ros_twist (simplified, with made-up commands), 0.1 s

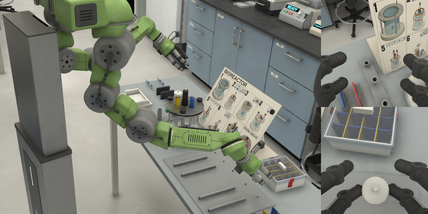R 531 -480 88, 65 -5 -76, -8 -100 0, 50, tips 19 -33 147, 18 33 146, -18 24 149, -18 -22 148. L 650 157 286, 59 -42 -69, -58 -82 0, 70, tips 18 43 147, 18 -43 147, -18 -43 147, -18 43 147. Base. Camera -481 -1223 1033, 51 71 -49, 82 -57 3

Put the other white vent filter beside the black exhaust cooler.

right_twist: {linear: {x: 0.036, y: 0.207, z: 0.111}, angular: {x: 0.00, y: 0.21, z: 0.16}}
right_gripper: {position: 0.050}
right_thumb: {thumb_x: 0.000, thumb_y: 0.000, thumb_z: 0.000}
right_index: {index_x: 0.000, index_y: 0.000, index_z: 0.000}
right_middle: {middle_x: 0.000, middle_y: 0.000, middle_z: 0.000}
right_ring: {ring_x: 0.000, ring_y: 0.000, ring_z: 0.000}
left_twist: {linear: {x: 0.000, y: 0.000, z: 0.000}, angular: {x: 0.00, y: 0.00, z: 0.00}}
left_gripper: {position: 0.070}
left_thumb: {thumb_x: 0.000, thumb_y: 0.000, thumb_z: 0.000}
left_index: {index_x: 0.000, index_y: 0.000, index_z: 0.000}
left_middle: {middle_x: 0.000, middle_y: 0.000, middle_z: 0.000}
left_ring: {ring_x: 0.000, ring_y: 0.000, ring_z: 0.000}
cmd_vel: {linear: {x: 0.000, y: 0.000}, angular: {z: 0.00}}
